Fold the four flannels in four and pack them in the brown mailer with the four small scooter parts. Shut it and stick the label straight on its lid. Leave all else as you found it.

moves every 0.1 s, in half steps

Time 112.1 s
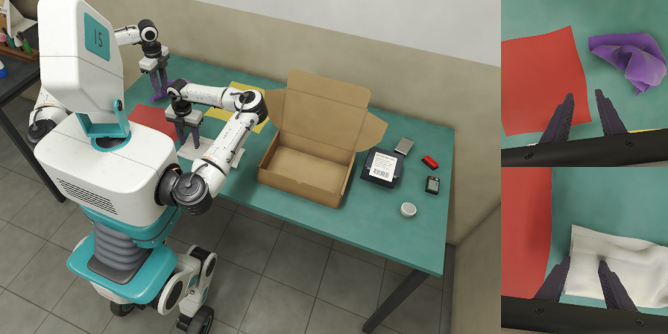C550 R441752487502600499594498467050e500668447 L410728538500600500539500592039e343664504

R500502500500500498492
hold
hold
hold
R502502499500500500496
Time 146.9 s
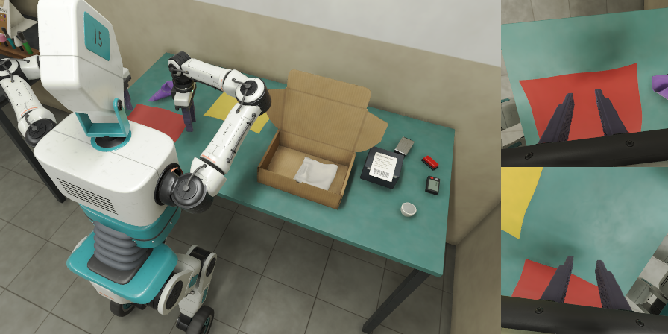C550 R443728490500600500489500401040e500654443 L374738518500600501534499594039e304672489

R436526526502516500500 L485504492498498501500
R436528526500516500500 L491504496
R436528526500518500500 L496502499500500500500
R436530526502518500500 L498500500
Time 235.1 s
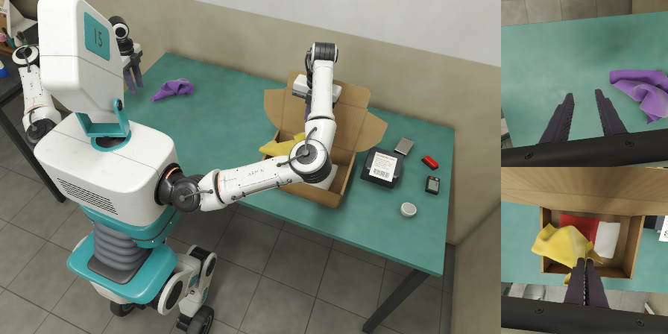C550 R548695452500600500589500454003e535652382 L385724536500600500533500594039e321666498

R531512489500504500500
R529514489500506500500
R527512490
R515506495500502498500
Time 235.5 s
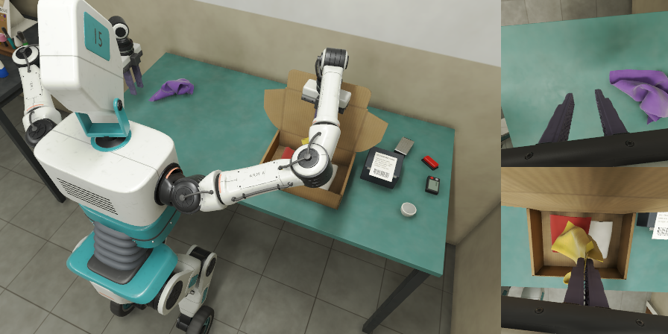C550 R554698450500600500587500451003e536654381 L385724536500600500533500594039e321666498

R504502499
hold
hold
hold
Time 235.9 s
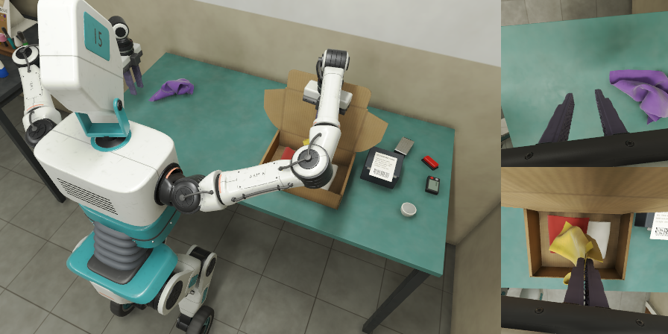C550 R555698450500600500587500451003e536654381 L385724536500600500533500594039e321666498

hold
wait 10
R511506496500502500500
R525514491500506500500
R529518489500506502500
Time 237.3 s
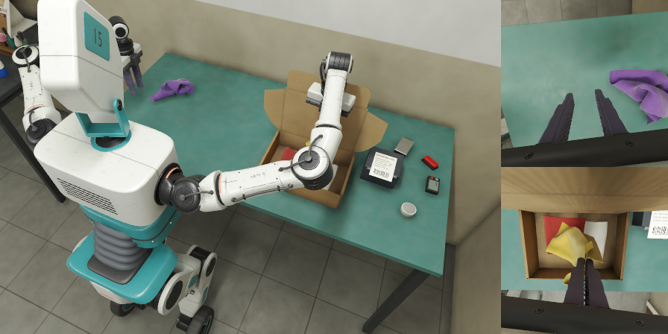C550 R558700448500600500586500449003e536655380 L385724536500600500534500594039e321666498

R527518490500506500500
R527518492500506498500
R527518490500506500500
R528520488500506500500
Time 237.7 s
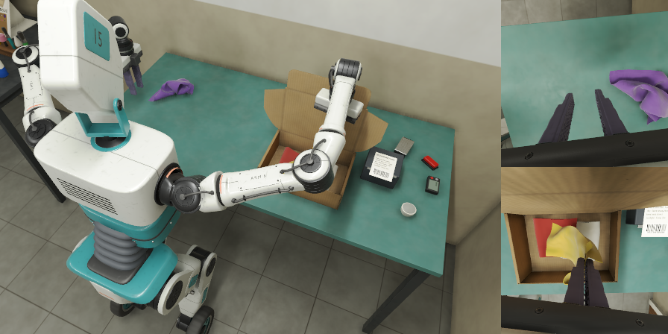C550 R564704446500600500584500445003e537657380 L385724536500600500533500594039e321666498

R527522490500506500500
R527522490500506500500
R527522490500506498500
R527522490500506498500
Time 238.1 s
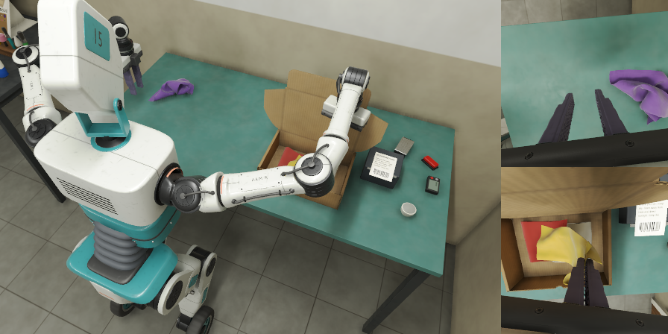C550 R570709444500600500581500441003e537660379 L385724536500600500533500594039e321666498

R527522490500506500500
R527524492500506500500
R527526490500506500500
R525526490
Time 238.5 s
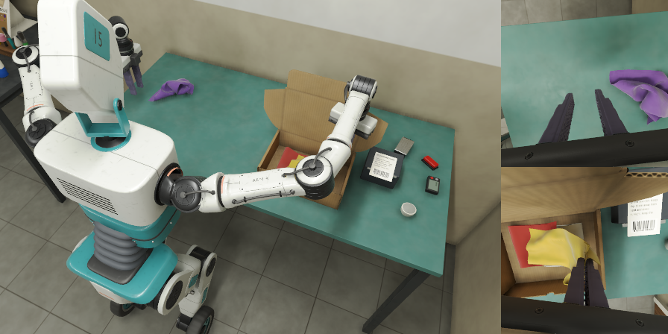C550 R576714442500600500578500438003e538662379 L385724536500600500533500594039e321666498

R525524490500504500500
R525526490500506498500
R525526491500506498500
R515516495500504500500
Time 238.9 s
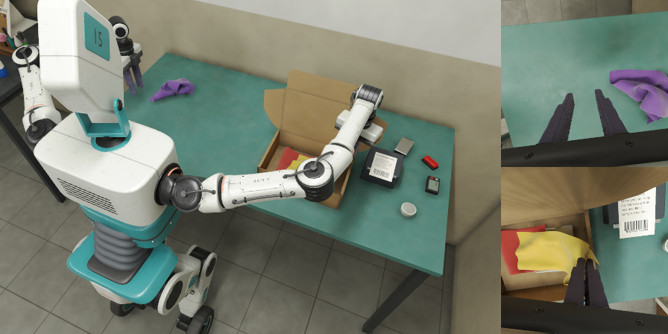C550 R581720440500600500576500435003e539664378 L385724536500600500533500594039e321666498

hold
hold
hold
hold
hold
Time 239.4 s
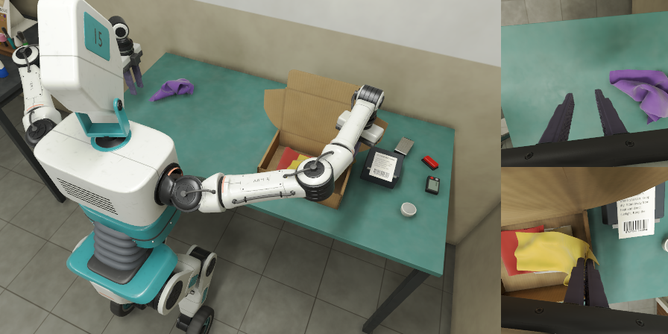C550 R581720440500600500576500435003e539664379 L385724536500600500533500594039e321666498

R491508504
R482516508500498500500
R479518509500496500500
R479516509e499500494
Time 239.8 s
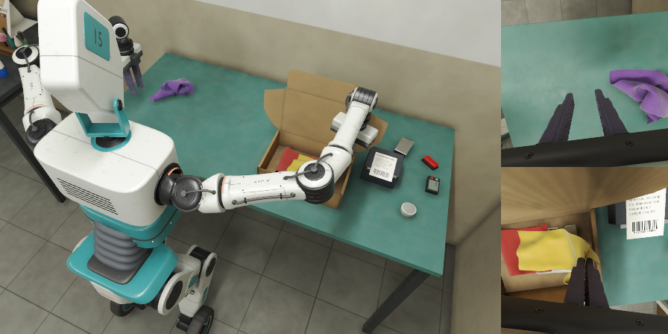C550 R577723442500600500577500437003e539665378 L385724536500600500533500594039e321666498

R477512511500498502500e499496498
R475506510500496502500
R475502510500496500500
R474500512500496500500
